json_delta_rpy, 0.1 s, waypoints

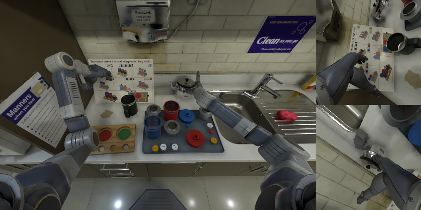R 718 -231 192, 97 2 24, 24 1 -97, 96, tips 15 -16 121, 25 135 106, 5 136 116, -16 131 110, -36 119 90. L 643 319 230, 32 29 -90, -68 74 0, 96, tips 15 12 123, 21 -106 124, 4 -106 125, -13 -107 122, -28 -104 102. Base. Head 0 49. Camera 112 0 650, 66 0 -75, 0 -100 0

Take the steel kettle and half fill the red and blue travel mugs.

{"right": {"position": {"x": 5.0, "y": 0.0, "z": 15.0}, "rotation": {"roll": 0.0, "pitch": -3.1, "yaw": 0.1}, "thumb": {"thumb_x": 0.1, "thumb_y": 0.3, "thumb_z": 0.1}, "middle": {"middle_x": 0.0, "middle_y": -2.0, "middle_z": 1.0}, "ring": {"ring_x": -0.3, "ring_y": 0.0, "ring_z": 0.4}, "little": {"little_x": 0.5, "little_y": 0.9, "little_z": -1.0}}, "left": {"position": {"x": 0.8, "y": 0.1, "z": -0.6}, "rotation": {"roll": -0.6, "pitch": -0.6, "yaw": -0.2}}, "base": {"forward": 0.6, "left": 0.3, "turn_left": 0.0}, "head": {"pan": 0.0, "tilt": -0.3}}
